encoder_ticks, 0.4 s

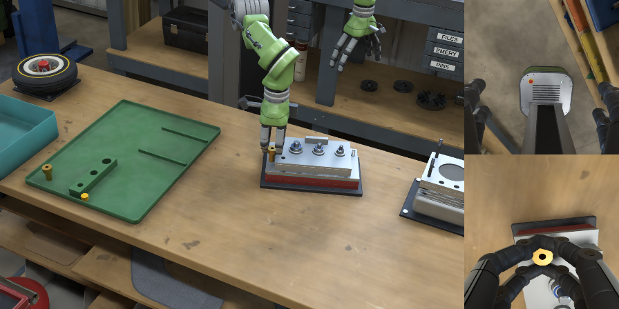R joints 22 24 26 50 136 125 -22, 573 -394 90, 0 0 -100, -72 69 0, 0, tips 19 -4 145, 18 2 144, -18 5 145, -18 -4 145. L joints -26 -36 77 68 125 141 -118, 385 46 135, 0 0 -100, 0 -100 0, 126, tips 18 74 147, 18 -74 147, -18 -74 147, -18 74 147. Torso joints 791. Base. Camera 1545 -1162 984, -67 44 -60, 54 84 2
2294,2322,2342,2622,3600,3465,1803,0,19,-4,145,18,2,144,-18,5,145,-18,-4,145,1748,1637,2928,2825,3472,3654,700,126,18,74,147,18,-74,147,-18,-74,147,-18,74,147,791,0,0,2048

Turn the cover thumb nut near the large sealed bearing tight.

2295,2367,2263,2662,3593,3479,2428,0,18,23,126,18,-34,114,-18,-35,113,-18,35,113,1750,1641,2927,2821,3473,3654,699,126,18,74,147,18,-74,147,-18,-74,147,-18,74,147,791,0,0,2048
